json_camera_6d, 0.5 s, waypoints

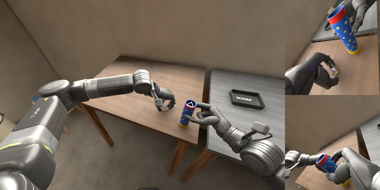R 189 68 455, -88 -8 46, 39 -69 61, 33, tips 15 22 124, 24 70 125, 7 70 125, -10 43 56, -22 42 51. L 114 65 579, 7 71 70, -92 31 -22, 36, tips 15 -22 124, 23 -73 125, 6 -73 125, -10 -40 66, -21 -39 60. Base. Head 23 36. Camera 482, -7 -70 -71
{"right": {"position": [0.189, 0.068, 0.455], "rotation": [-0.271, -0.720, -0.639, 0.386, -0.689, 0.613], "gripper": 0.033, "thumb": [0.015, 0.022, 0.124], "index": [0.024, 0.070, 0.125], "middle": [0.007, 0.070, 0.125], "ring": [-0.010, 0.043, 0.056], "little": [-0.022, 0.042, 0.051]}, "left": {"position": [0.114, 0.065, 0.579], "rotation": [0.379, 0.635, -0.673, -0.923, 0.313, -0.224], "gripper": 0.036, "thumb": [0.015, -0.022, 0.124], "index": [0.023, -0.073, 0.125], "middle": [0.006, -0.073, 0.125], "ring": [-0.010, -0.040, 0.066], "little": [-0.021, -0.039, 0.060]}, "base": [0.000, 0.000, 0.000], "head": [0.398, 0.631]}

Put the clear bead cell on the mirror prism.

{"right": {"position": [0.188, 0.070, 0.457], "rotation": [-0.272, -0.723, -0.635, 0.386, -0.687, 0.616], "gripper": 0.018, "thumb": [0.014, 0.036, 0.121], "index": [0.023, 0.062, 0.124], "middle": [0.006, 0.062, 0.123], "ring": [-0.010, 0.043, 0.056], "little": [-0.022, 0.042, 0.051]}, "left": {"position": [0.114, 0.069, 0.582], "rotation": [0.379, 0.640, -0.668, -0.923, 0.315, -0.222], "gripper": 0.027, "thumb": [0.014, -0.024, 0.124], "index": [0.023, -0.065, 0.125], "middle": [0.006, -0.069, 0.126], "ring": [-0.010, -0.040, 0.067], "little": [-0.021, -0.039, 0.060]}, "base": [0.000, 0.000, 0.000], "head": [0.398, 0.631]}
